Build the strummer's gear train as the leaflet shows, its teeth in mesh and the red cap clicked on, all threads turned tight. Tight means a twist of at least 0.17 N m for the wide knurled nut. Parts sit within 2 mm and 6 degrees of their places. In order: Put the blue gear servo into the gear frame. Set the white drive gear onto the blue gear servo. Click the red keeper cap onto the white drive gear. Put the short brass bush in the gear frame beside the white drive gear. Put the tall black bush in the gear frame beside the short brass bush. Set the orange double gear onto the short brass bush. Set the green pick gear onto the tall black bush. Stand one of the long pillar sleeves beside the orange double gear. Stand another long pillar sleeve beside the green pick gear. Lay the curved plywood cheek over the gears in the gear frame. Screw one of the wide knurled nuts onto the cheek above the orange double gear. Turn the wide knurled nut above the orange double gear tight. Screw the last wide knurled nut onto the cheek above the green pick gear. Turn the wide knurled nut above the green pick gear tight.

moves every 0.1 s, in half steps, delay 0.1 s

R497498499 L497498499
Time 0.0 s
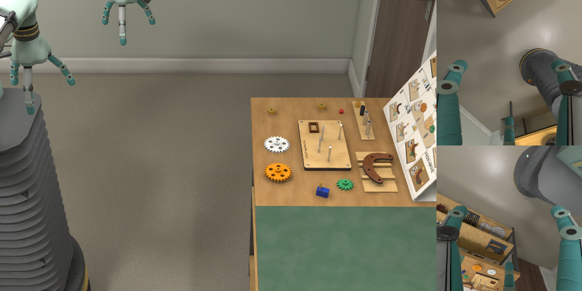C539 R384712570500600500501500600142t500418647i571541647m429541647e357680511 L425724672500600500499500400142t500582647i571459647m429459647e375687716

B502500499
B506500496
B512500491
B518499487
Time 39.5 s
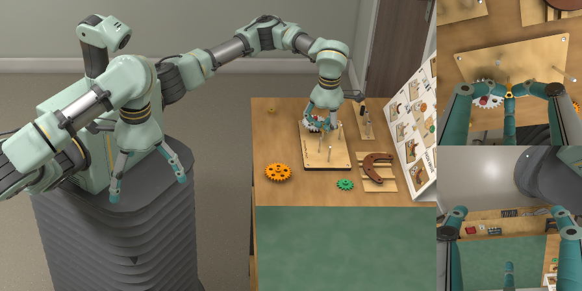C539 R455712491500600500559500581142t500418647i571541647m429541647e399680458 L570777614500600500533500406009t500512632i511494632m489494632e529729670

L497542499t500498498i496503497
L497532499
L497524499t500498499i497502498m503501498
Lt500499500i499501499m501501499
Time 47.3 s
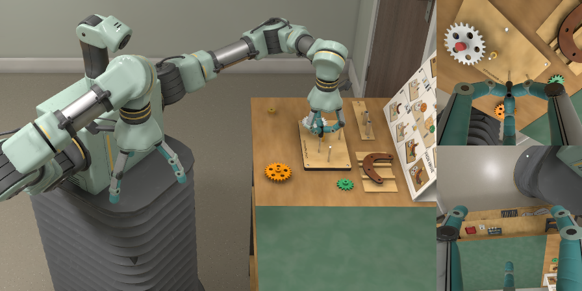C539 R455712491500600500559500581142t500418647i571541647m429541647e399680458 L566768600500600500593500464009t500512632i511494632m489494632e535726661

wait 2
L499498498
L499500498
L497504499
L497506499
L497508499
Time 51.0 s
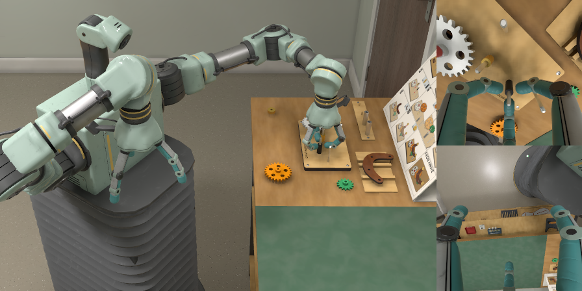C539 R455712491500600500559500581142t500418647i571541647m429541647e399680458 L566778600500600500593500464026t500521633i518490633m482489633e535731662

L465426477
L437452460
L412488444
L399512436
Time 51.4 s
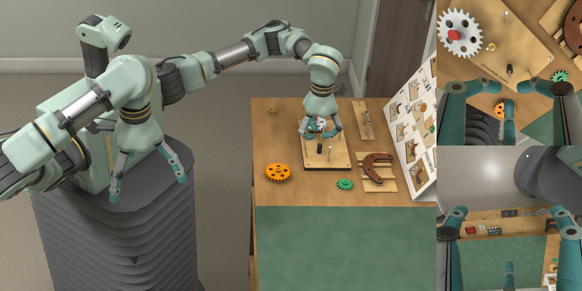C539 R455712491500600500559500581142t500418647i571541647m429541647e399680458 L559769595500600500593500464028t500522633i519489633m481489633e536727659

L392528433
L392534433
L400538437
L414540447e522518454
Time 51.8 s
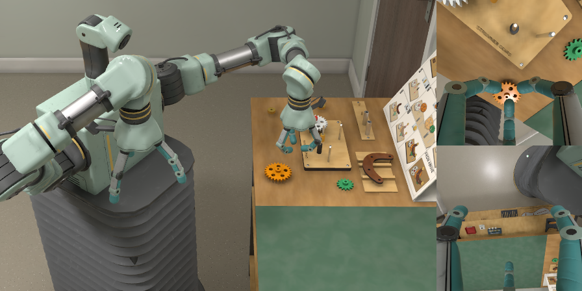C539 R455712491500600500559500581142t500418647i571541647m429541647e399680458 L543775584501600500593499464028t500522633i519489633m481489633e539730653

L438542462
L461540478
L482530491
hold
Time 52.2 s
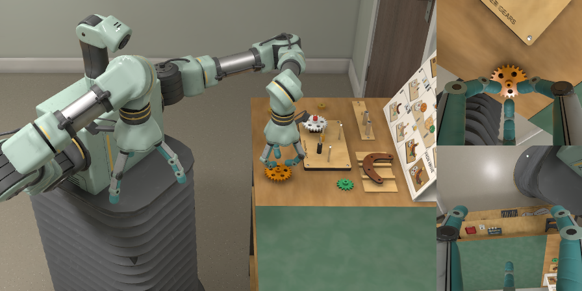C539 R455712491500600500559500581142t500418647i571541647m429541647e399680458 L535781579500600500593500464028t500522633i519489633m481489633e542733648

hold
hold
hold
L498508501
L497520502t500495500i496502500m504502500
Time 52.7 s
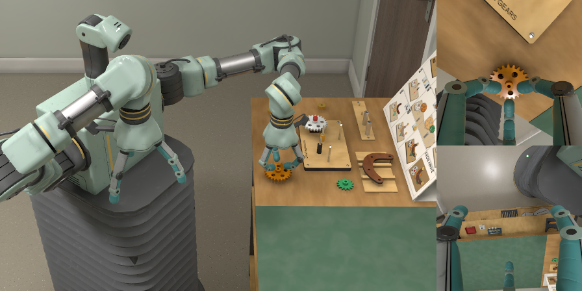C539 R455712491500600500559500581142t500418647i571541647m429541647e399680458 L535782579500600500593500464028t500522633i519489633m481489633e542733648

L497528502t500494500
L497530502i495503500m504503500
Lt500496500i495503500m504503500
L497510499t500496500i495503500m504503500
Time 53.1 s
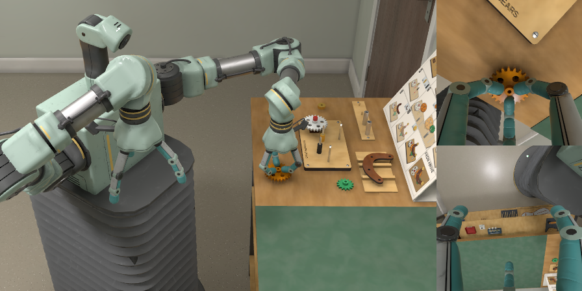C539 R455712491500600500559500581142t500418647i571541647m429541647e399680458 L535787579500600500593500464016t500516633i514492633m486492633e541736649

Lt500496500i495503500m505502500
Lt500501500i499500500m501500500
Lt500499498i497502497m503501497
Lt500496496i494503495m505503495
Lt500496497m505503496
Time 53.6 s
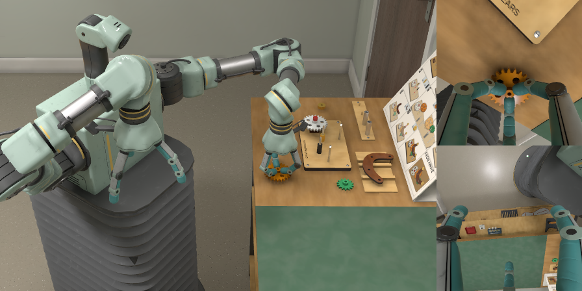C539 R455712491500600500559500581142t500418647i571541647m429541647e399680458 L535787579500600500593500464012t500514632i512493632m488493632e541736649

Li495503497
Lt500497499
hold
L498484501
L498462501
L509436510500502500500
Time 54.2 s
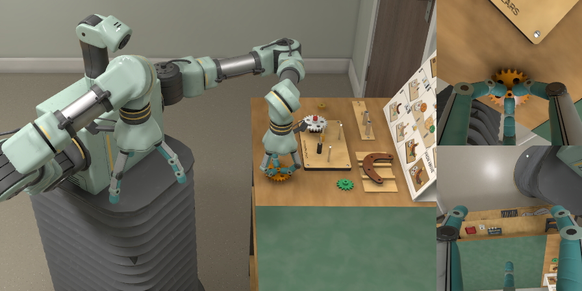C539 R455712491500600500559500581142t500418647i571541647m429541647e399680458 L535787579500600500593500464011t500514632i512494632m488494632e541735649

L526418528500506500500
L552416552500512500500
L576426577500518500500
L591440593500522500500
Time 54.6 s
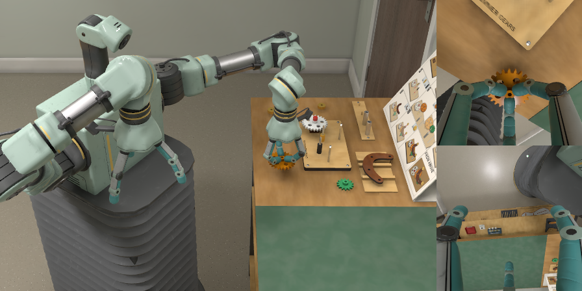C539 R455712491500600500559500581142t500418647i571541647m429541647e399680458 L540775584500600500592500461011t500514632i512494632m488494632e539729654

L600448602500524500500
L604452604500524500500
L604452604502524499500
L596462597502522499500
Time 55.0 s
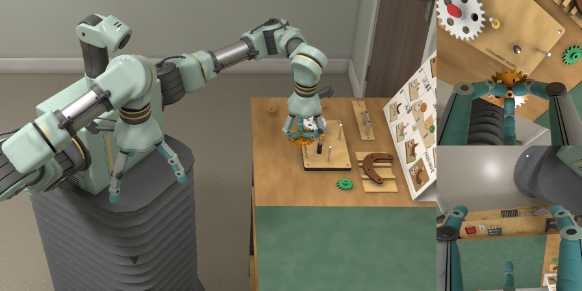C539 R455712491500600500559500581142t500418647i571541647m429541647e399680458 L556767600499600500587500450011t500514632i512494632m488494632e533726665

L584480586502520499500
L560504563502516499500
L535530537
L514538517
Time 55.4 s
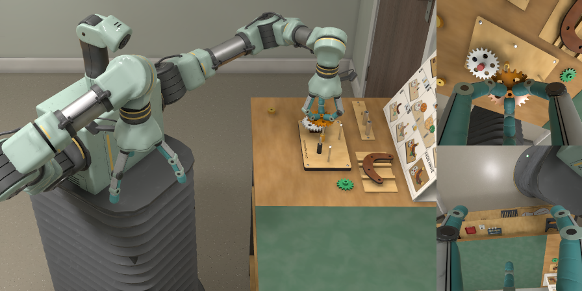C539 R455712491500600500559500581142t500418647i571541647m429541647e399680458 L569765613499600500581501441011t500514632i512494632m488494632e530726668

hold
hold
L496500498499500498500
Lt500497498m504503498
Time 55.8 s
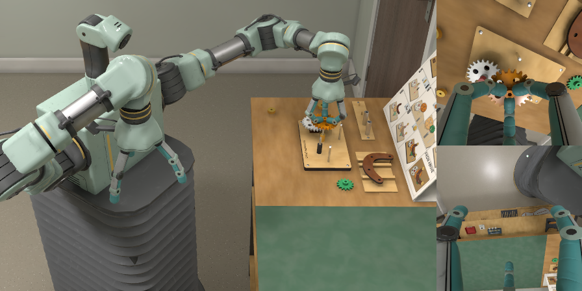C539 R455712491500600500559500581142t500418647i571541647m429541647e399680458 L570769614500600500580500440011t500514632i512494632m488494632e530727669

hold
hold
L498498501
L498500501
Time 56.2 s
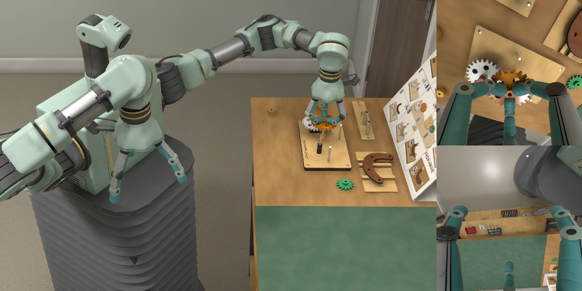C539 R455712491500600500559500581142t500418647i571541647m429541647e399680458 L570770614500600500580500440011t500514632i511494632m488494632e530728669

L498502501
L497506499
L497508499
L497510499
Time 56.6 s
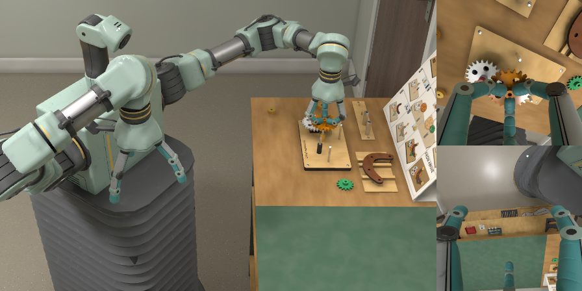C539 R455712491500600500559500581142t500418647i571541647m429541647e399680458 L570771614500600500580500440011t500514632i511494632m488494632e530728670

hold
hold
hold
hold
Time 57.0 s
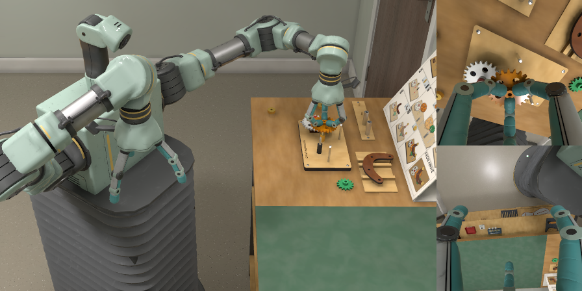C539 R455712491500600500559500581142t500418647i571541647m429541647e399680458 L570772614500600500580500440011t500514632i511494632m488494632e530729670

L497510499
L497524499500502500500
L496530501
L498526501
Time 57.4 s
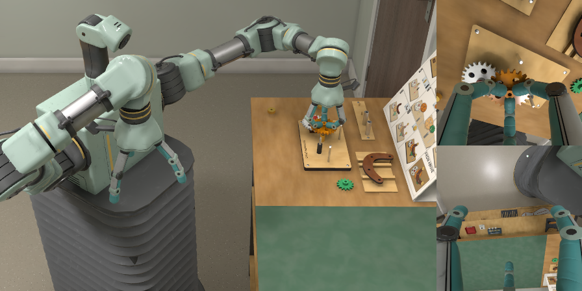C539 R455712491500600500559500581142t500418647i571541647m429541647e399680458 L570775614500600500580500440011t500514632i511494632m488494632e529730670

L497520499i496502498
L497516499i497502499m504502498
Lt500499499i499501499m501501499
Lt500501500i501500500m499500500
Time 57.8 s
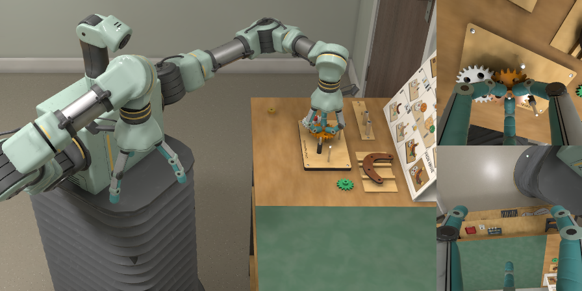C539 R455712491500600500559500581142t500418647i571541647m429541647e399680458 L570778614500600500580500439012t500514632i512493632m488494632e529731670

Lt500502500i502499500m498499500
Lt500504500i503498500m497498500
Lt500505500i504498500m496498500
Lt500505501i505497501m495497501
Lt500505501i505497501m496496501
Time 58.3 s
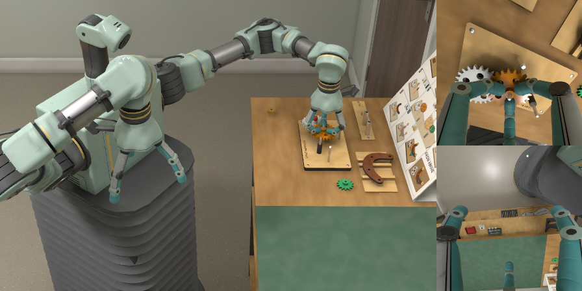C539 R455712491500600500559500581142t500418647i571541647m429541647e399680458 L570779614500600500580500439020t500519632i515492632m484492632e529731671

Li505497501m496497501
Lt500503501m497497501
hold
Li502498501
Lt500499500i499500500m501500500
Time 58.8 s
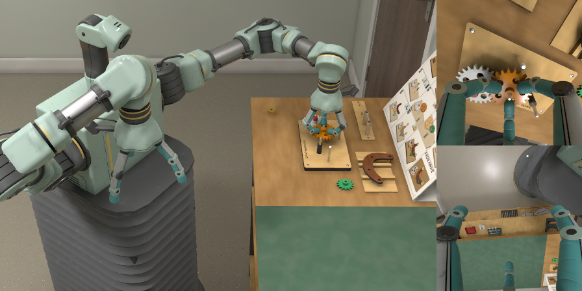C539 R455712491500600500559500581142t500418647i571541647m429541647e399680458 L570778614500600500580500439029t500522632i519489632m481489632e529731671

Lt500496499i496502498m504503498
Lt500495498i494503497m506503497
L498486501i496502498m504503498
L497462499t500501500i500500501m500500501
L501436490t500503502i503498502m496498502
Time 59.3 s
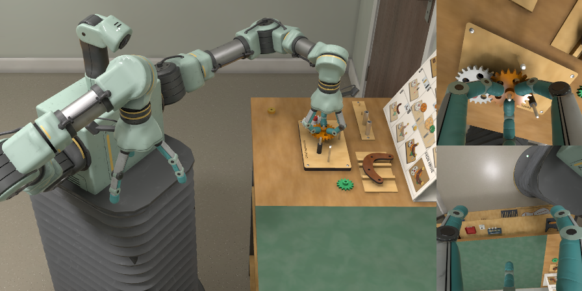C539 R455712491500600500559500581142t500418647i571541647m429541647e399680458 L570778614500600500580500439018t500518630i515491630m486492630e529731670

L503420472500504500500t500504502i504498502m495497502
L509432441500506500500
L516466405502510499500i502499501
L523500376502512499500
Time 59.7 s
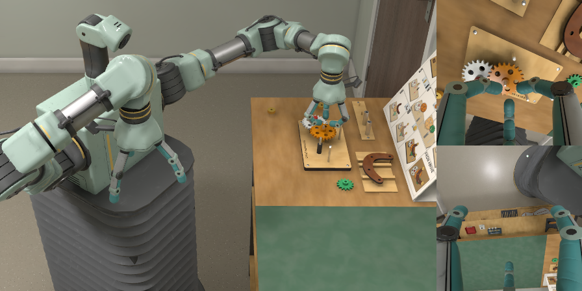C539 R455712491500600500559500581142t500418647i571541647m429541647e399680458 L571768609500600500578500438027t500522632i518489632m481489632e533726664

L527524361500514500500
L528532356500516500500
L526536357500514500500
L525538365499514498500
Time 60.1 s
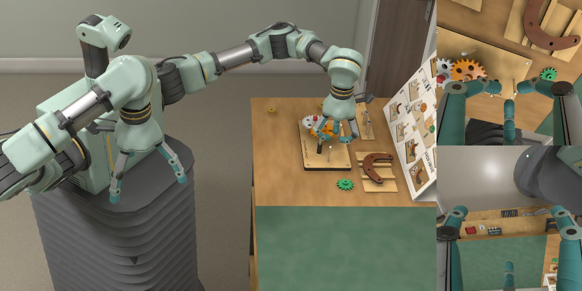C539 R455712491500600500559500581142t500418647i571541647m429541647e399680458 L576771588499600501573501432028t500522633i519489632m481489632e542725645

L522544382499512498500
L515550411499510498500
L507556447
L502548474
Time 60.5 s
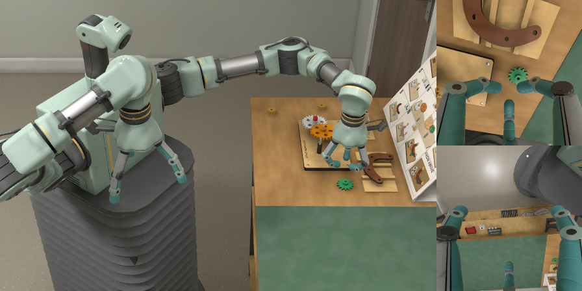C539 R455712491500600500559500581142t500418647i571541647m429541647e399680458 L580778570500600501569501427028t500522633i519489632m481489632e546728630

L500530493
hold
hold
hold
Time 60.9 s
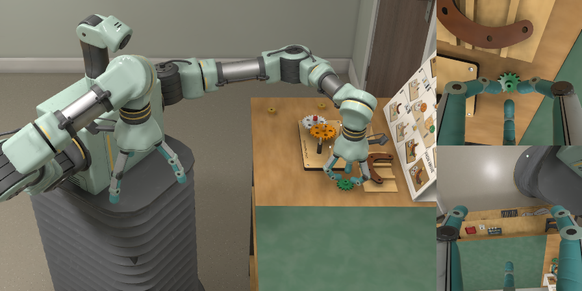C539 R455712491500600500559500581142t500418647i571541647m429541647e399680458 L580784568500600500568500427028t500522633i519489632m481489632e546730629

L497510502
L497522502t500495500i497502500m503502500
L498530504t500494500i496502500m504502500
L498530501i496502500
L498520501t500496500i496502500m504502500
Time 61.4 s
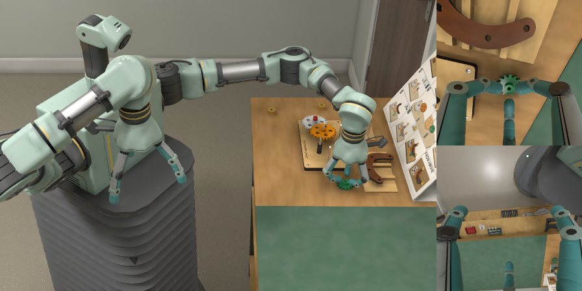C539 R455712491500600500559500581142t500418647i571541647m429541647e399680458 L580787568500600500568500427021t500517633i516491632m483490632e546733630

Lt500497500i496503500m504502500
Lt500496500i496503500m504502500
Lt500496500i496503500m504502500
Lt500501500i499501500m500501500
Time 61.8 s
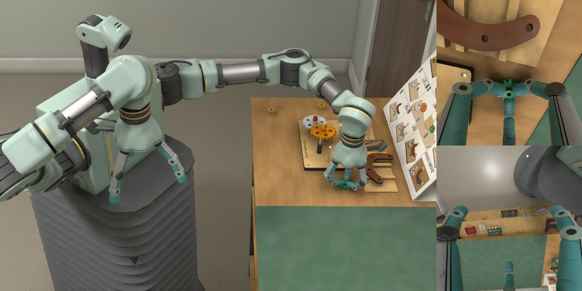C539 R455712491500600500559500581142t500418647i571541647m429541647e399680458 L580789568500600500568500427012t500513633i512493633m487492633e546734630

Lt500499498i497502497m503502497
Lt500497497i495503496m505503496
hold
hold
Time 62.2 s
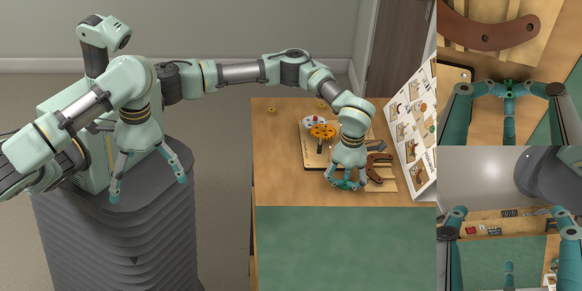C539 R455712491500600500559500581142t500418647i571541647m429541647e399680458 L580789568500600500568500427011t500513632i512493632m488493632e546734630

L498478501
L497456502
L494428506500498500500
L490412517500492500500
L484418530500474500500
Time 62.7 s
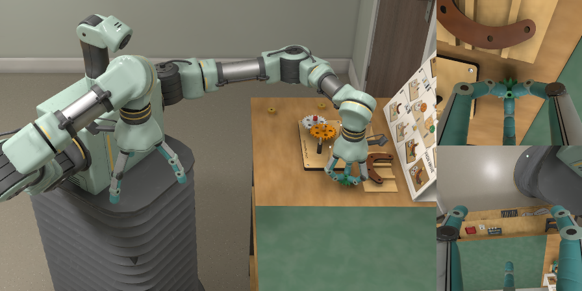C539 R455712491500600500559500581142t500418647i571541647m429541647e399680458 L580781569500600500569500428011t500513632i512493632m488493632e546729630

L478432546500454500500
L471448561500440500500
L468458570500432500500
L465462574500428500500
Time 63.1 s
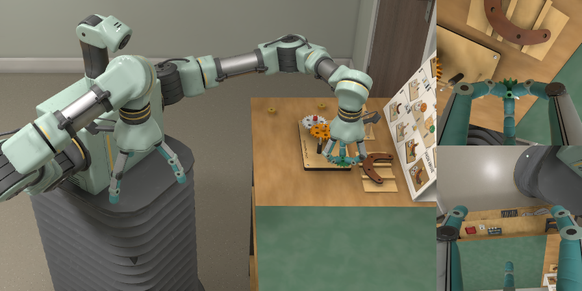C539 R455712491500600500559500581142t500418647i571541647m429541647e399680458 L576772577500600500586500449011t500513632i512493632m488493632e544725639

L465464577500428500500
L464464575500428500500
L465464577500428500500
L464466575500428500500
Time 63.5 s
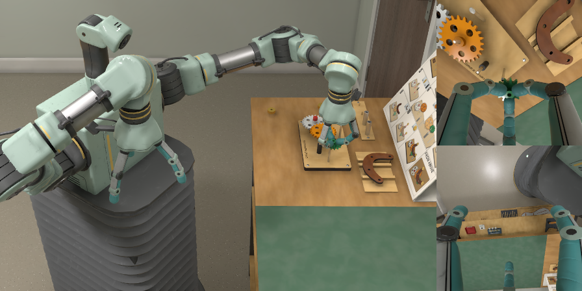C539 R455712491500600500559500581142t500418647i571541647m429541647e399680458 L571767589501600500599499486011t500513632i512493632m488493632e540725650

L466472571501432502500
L473494557501446502500
L479518541501462502500
L488540522
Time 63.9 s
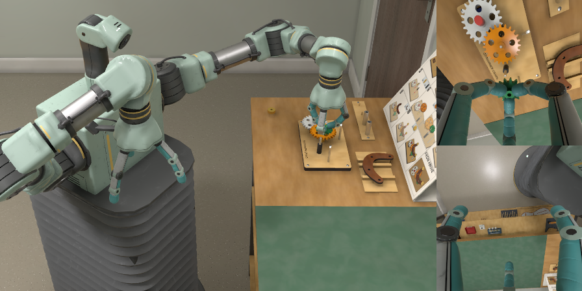C539 R455712491500600500559500581142t500418647i571541647m429541647e399680458 L566765599500600500598500519011t500513632i512493632m488493632e536726659

L492546510500490500500
L495534503
L496518501
hold
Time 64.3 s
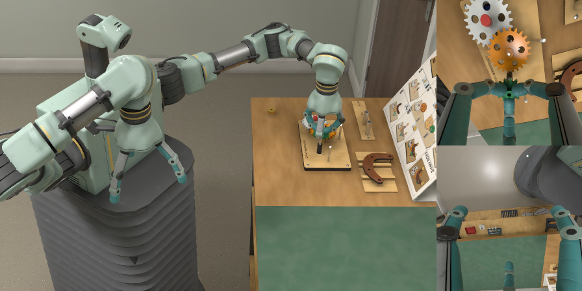C539 R455712491500600500559500581142t500418647i571541647m429541647e399680458 L566771600500600500597500523011t500513632i512493632m488493632e535730661

hold
hold
L497498499500502500500
L497500499
L497504499
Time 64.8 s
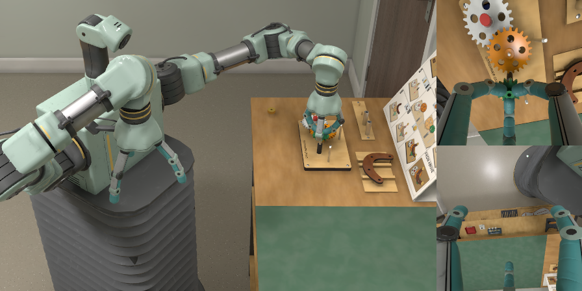C539 R455712491500600500559500581142t500418647i571541647m429541647e399680458 L566772600500600500597500523011t500513632i512493632m488493632e535730661

L497506499
L497508499
L497510499
hold
